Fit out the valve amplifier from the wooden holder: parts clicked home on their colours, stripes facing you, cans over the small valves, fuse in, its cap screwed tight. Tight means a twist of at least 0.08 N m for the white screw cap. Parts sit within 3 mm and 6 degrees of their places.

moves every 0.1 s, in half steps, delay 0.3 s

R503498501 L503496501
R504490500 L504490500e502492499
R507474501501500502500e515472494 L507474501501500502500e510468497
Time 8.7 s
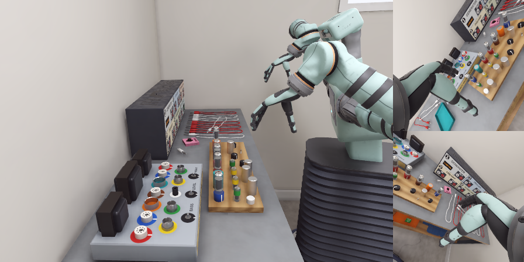C520 R588543516500600500407500537080t513490603i518589604m503590605e630491579 L551556406500600500593500463081t513510603i518411604m503411605e624551362

R507458501e523454492 L507458501e511448496
R507454501e518450492 L507452501e507444496
R504460503e512454493 L503458501e503446496
R499476503e507468496 L499474503e501460497
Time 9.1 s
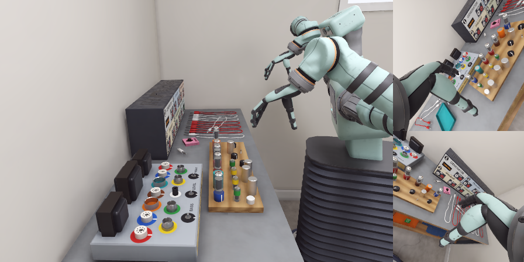C520 R588540516500600500407500537080t513490603i518589604m503590605e632488579 L551554406500600500593500463081t513510603i518411604m503411605e625548361

R495494503499500498500e501488497 L496492505499500498500e497484499
hold
hold
hold
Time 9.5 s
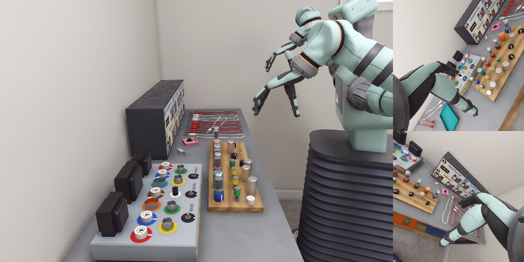C520 R589532516500600500407500537080t513490603i518589604m503590605e635478577 L552546406500600500593500463081t513510603i518411604m503411605e627536360

hold
hold
R506498499496500500500
R505504493489502497500
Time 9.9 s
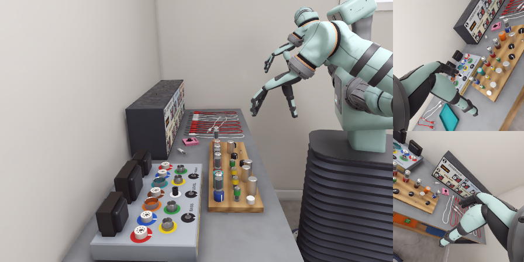C520 R588533516501600500407501537080t513490603i518589604m503590605e635478577 L551546406501600500593500463081t513510603i518411604m503411605e626536361

R507510484480502493500e492508507
R513514474470504487500e493510513
R521514463460508481500e489518517
R525512454448510476500e488524523
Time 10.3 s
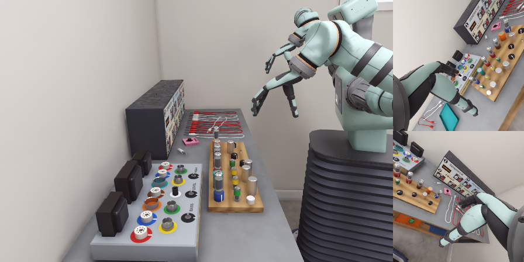C520 R588533514502600494408504538080t513490603i518589604m503590605e635479578 L551546406501600500593500463081t513510603i518411604m503411605e626536361

R527506446438516470500e487530530
R531494440427524463500e486536533
R533478436419530453500e486542537
R529456436412538444500e488544541
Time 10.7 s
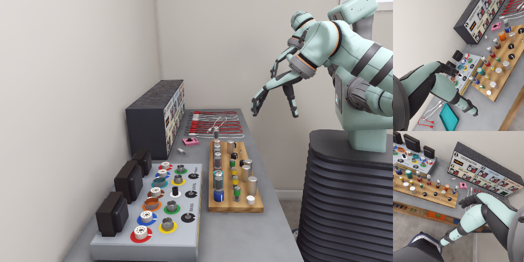C520 R593537504516591461413532538080t513490603i518589604m503590605e633483582 L551546406500600500593500463081t513510603i518411604m503411605e626536361

R516434443403546433500e488554544
R499412457399554421500e491558546
R476396481397560409500e496560546
R449390510393564397500e498564547
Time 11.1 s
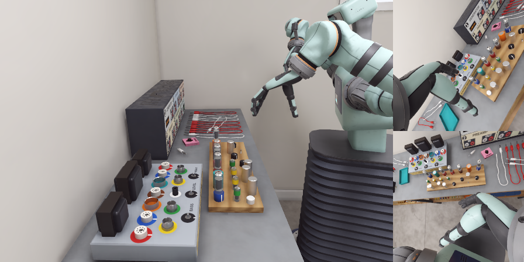C520 R599529488524541412444580521080t513490603i518589604m503590605e630491589 L551546406500600500593500463081t513510603i518411604m503411605e626536361

R421396546390564387500e503568546
R397416582388564381500
R380444614386566378500
R378476639385564379500
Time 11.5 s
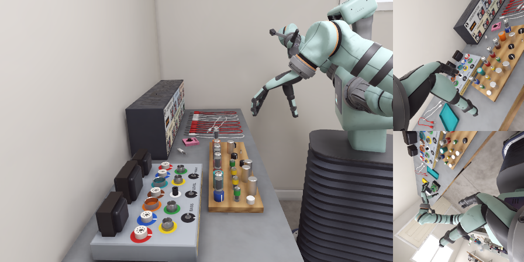C520 R589504486477462411508591459080t513490603i518589604m503590605e629503599 L551546406500600500593500463081t513510603i518411604m503411605e626536361

R388508653386564385500
R406532657388564393500
R431548652394566403500
R458558640401566413500e510518510
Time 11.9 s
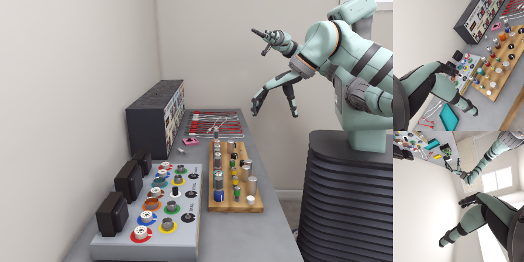C520 R560495514407469478521505402080t513490603i518589604m503590605e632516608 L551546406500600500593500463081t513510603i518411604m503411605e626537361

R485562625409564422500e509516509
R507564608419564428500e508508507
R525560591429560434500e505506504
R539554574440556442500e505506504
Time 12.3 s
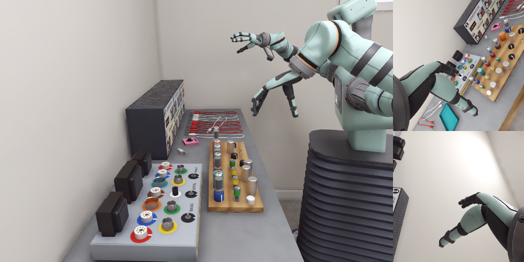C520 R546509547412542522455441433080t513490603i518589604m503590605e636523612 L551546406500600500593500463081t513510603i518411604m503411605e626536360

R547546561452552447500e505504504
R553536551462546452500e504502503
R555528541470540457500e501504502
R552520533475534463500e500502500
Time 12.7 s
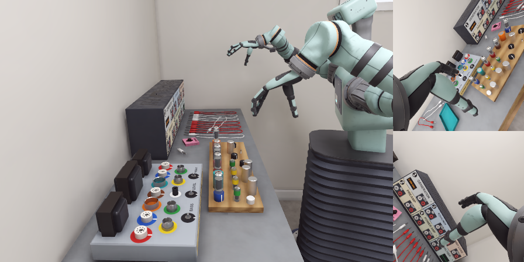C520 R553525566454587518411454492080t513490603i518589604m503590605e638525614 L551546406500600500593500463081t513510603i518411604m503411605e626537361

R547514527484528470500e500502500
R540508523489522476500e504502503
R533504518491516480500e500500500
R524500514494512485500
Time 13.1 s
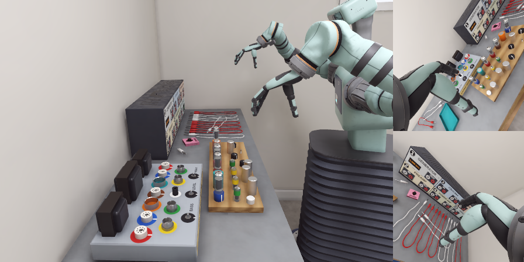C520 R565531573485599506405484525080t513490603i518589604m503590605e639526614 L551546406500600500593500463081t513510603i518411604m503411605e626536360

R517498509497508490500e501502502
hold
R505498502
hold
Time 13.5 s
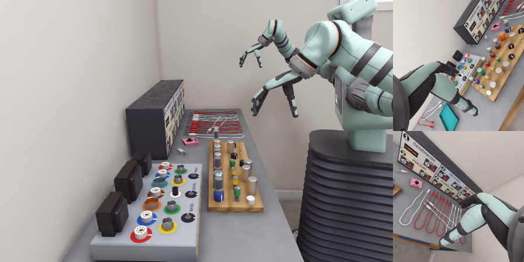C520 R571533577498600501407498536080t513490603i518589604m503590605e640525615 L551546406500600500593500463081t513510603i518411604m503411605e626536360

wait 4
R505496502
R505494502
hold
hold
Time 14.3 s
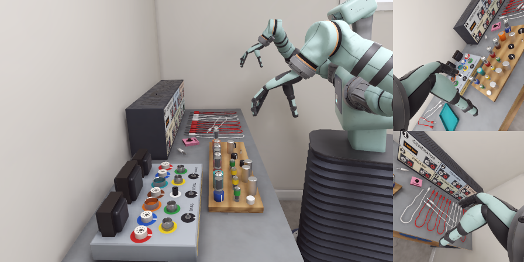C520 R572533577500600500407500537080t513490603i518589604m503590605e640526615 L551546406500600500593500463081t513510603i518411604m503411605e626536360

hold
Le491512500
Le476532502
Le470542503
Le466544505
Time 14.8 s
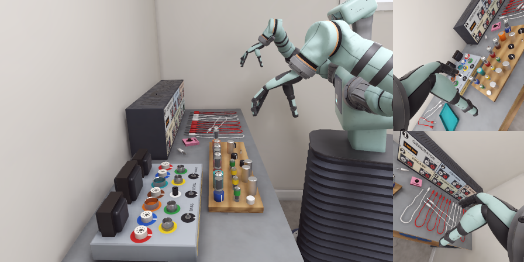C520 R573533577500600500407500537080t513490603i518589604m503590605e640525615 L551546406500600500593500463081t513510603i518411604m503411605e626536360

Le464542506
Le463540511
Le466536512
R503500501t500502501i500498501m500498500 L502496503t500498501i500502501m500502500e464536513
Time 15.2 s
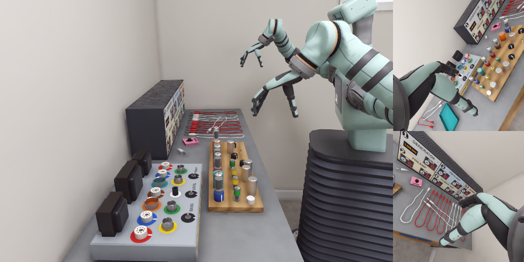C520 R573533577500600500407500537080t513490603i518589604m503590605e640525615 L551546406500600500593500463081t513510603i518411604m503411605e620545361

R504520500t500507501i500493501m500492500 L504504528500508500500t500493501i500507501m500508500e468522513
R503548501t500511501i500489501m500488500 L502514556500516500500t500489501i500511501m500512500e470506512
R504568503t500512500i500488500m500488500 L500518582498524501500t500488500i500512500m500512500e469496510
R504590503t500512500i500489500m500488500 L500526598500528500500t500488500i500511500m500512500e460496515
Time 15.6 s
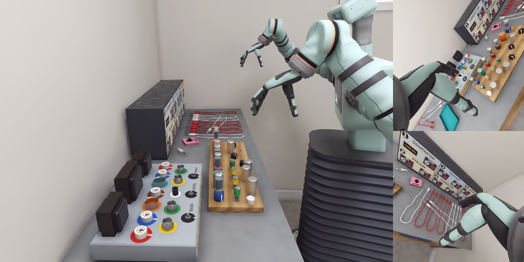C520 R573533577500600500407500537080t513490603i518589604m503589605e640525615 L551546406500600500593500463081t513510603i518411604m503411605e613553364

R504594503t500512500i500489500m500488500 L499526606501530502500t500488500i500511500m500512500
R503594501498500501500t500506500i500497500m500498500e512572505 L499526606501532502500t500494500i500503500m500502500
R504596500t501520498i500488499m500494499e510578501 L501528605503532501500t501480498i500512499m500506499
R503590501t500503500i500497500m500496500e512572498 L498528604503532501500t500497500i500503500m500504500
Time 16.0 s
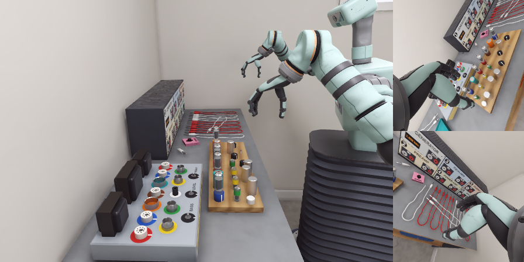C520 R573548577500600501407500537058t513504604i518574605m503575605e641536617 L550551422501600499585499448058t513496604i518426605m503425605e605553366

R503572501t500512498i500491499m500494499e511558496 L498526604503532501500t500488498i500509499m500507499
R503552498t499494500i500502500m500499500 L499526606503532501500t499506500i500498500m500501500e437474539
R503528501 L498528604503530501500e424506556
L498528604503530501500t500507501e416538572
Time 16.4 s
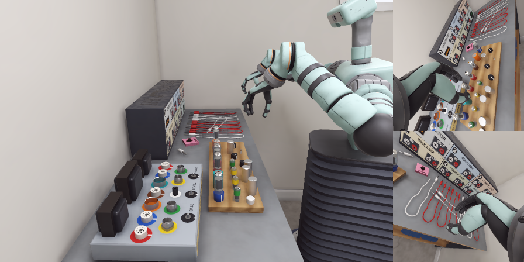C520 R573569577500600500407500537034t513518604i518564605m504567605e645552618 L549558446500600499571499429034t513481604i518436605m504433605e594548371

R502498499 L497528607503532501500e417552585
L498528608503532501500e426554594
L500528607503532501500e437554601
L502526606503532501500e449550602
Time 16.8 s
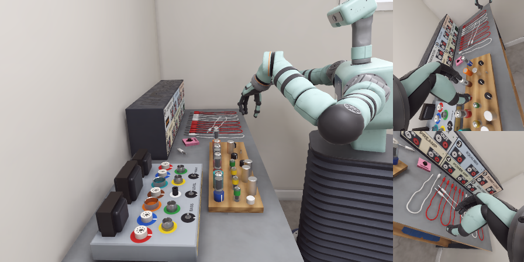C520 R573577577500600500407500537039t512514604i518565605m504566605e646558617 L548564468500600499553499415039t512486604i518435605m504434605e578548383

L501528605503530501500e460548605
L500528603503530501500
L499524585503526501500
L500516562501518502500
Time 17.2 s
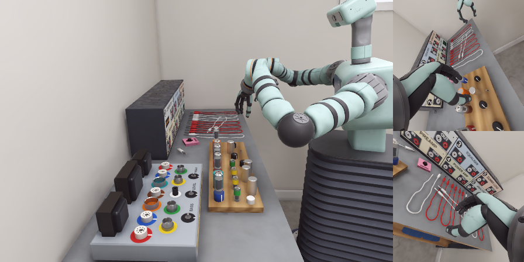C520 R573577577500600500407500537040t512513604i518565605m504566605e646558617 L547571492500600499530499405040t513487605i518435605m504434605e564558404

L501508534501510502500
L501502511503504501500
L503498501
hold
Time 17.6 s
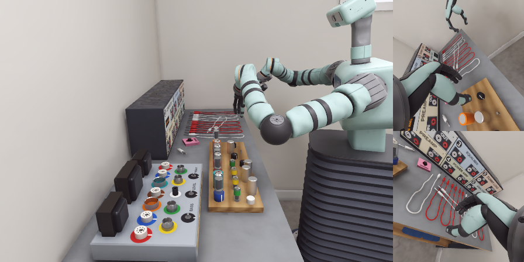C520 R573577577500600500407500537040t512513604i518565605m504566605e646557617 L547576511500600499512499401040t513487605i518435605m504434605e559564423

hold
hold
L502496499
R501498497 L503494496
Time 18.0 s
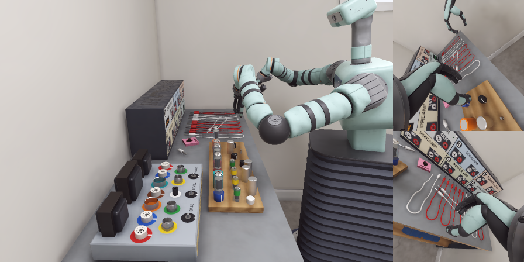C520 R573577577500600500407500537040t512513604i518565605m504566605e646557617 L547577512500600500510500401040t513487605i518435605m504434605e558564424

hold
R501496497
hold
hold
B499502503
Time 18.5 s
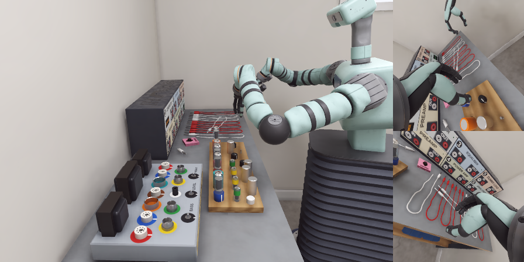C520 R573577577500600500407500537040t512513604i518565605m504566605e646558617 L547577512500600500510500401040t513487605i518435605m504434605e559564424

B496508515
B491518532
B487526547
R502492483502500499500 B484532557
B482535563
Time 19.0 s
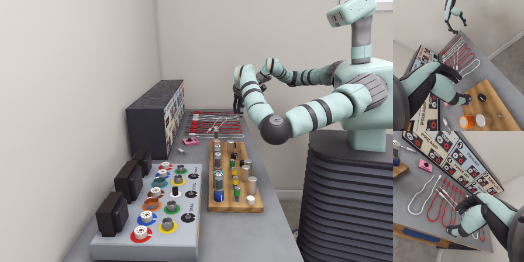C520 R571578575500600499406500535040t512513604i518565605m504566605e644558615 L546577509500600500512500401040t513487605i518435605m504434605e560564420

B481534562
B483530556
B487524545
B492516529
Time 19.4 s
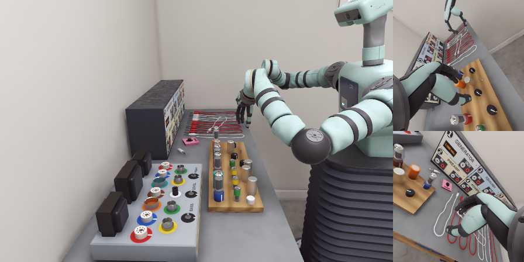C520 R560577540500600500402500519040t512513604i518566605m504566605e624557594 L546577472500600500529500404040t513487605i518435605m504434605e575564388

R498500508 B497507512
hold
hold
hold
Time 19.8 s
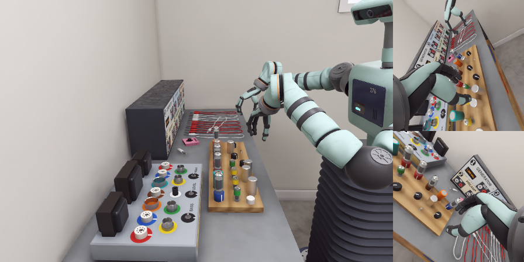C520 R556577512500600500400500506040t512513604i518566605m504566605e612558575 L552576442499600501542501409040t513487605i518435605m504434605e591564364

hold
hold
hold
hold
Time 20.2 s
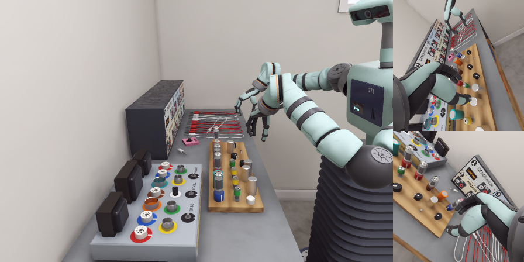C520 R554578513501600499400501505040t512513604i518566605m504566605e611557574 L551577443500600500542500409040t513487605i518435605m504434605e591564363

hold
hold
R493516499 L497518520
R479538500 L491540542
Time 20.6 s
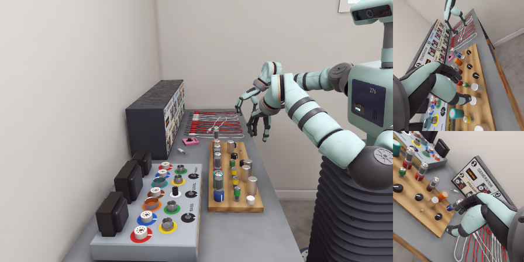C520 R555577512500600500400500505040t512513604i518566605m504566605e611557574 L551577443500600500542500409040t513487605i518435605m504434605e591564363

R467556502 L486558561
R461568503500502500500 L482568571
R461572503501502502500 L482570574
R463568502 L482568571
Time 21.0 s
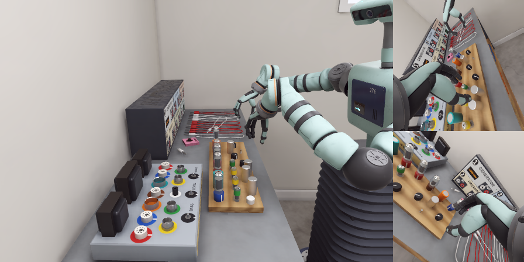C520 R552582513501600500400501505040t512513604i518566605m504566605e611561573 L550581447500600500542500409040t513487605i518435605m504434605e590567367

R471554502 L487556560
R482536501 L492540543
R493518499 L496520523
hold
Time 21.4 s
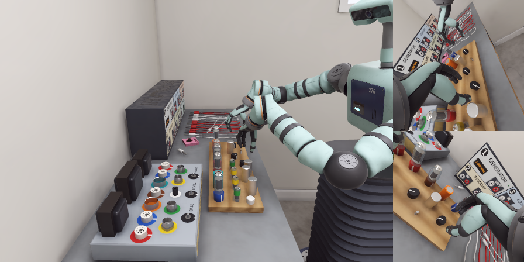C520 R544596514501600500400501506040t512513604i518566605m504566605e612572569 L546595461500600500542500409040t513487605i518435605m504434605e588576382

R501496497
hold
hold
hold
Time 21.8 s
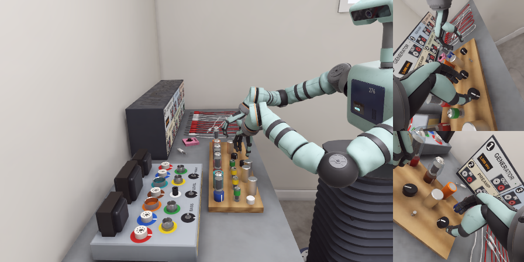C520 R540603514500600500400500506040t512513604i518566605m504566605e612575568 L544603470500600500542500409040t513487605i518435605m504434605e588579387

hold
R503496496
hold
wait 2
R503518498500502500500 L503520494e509518504
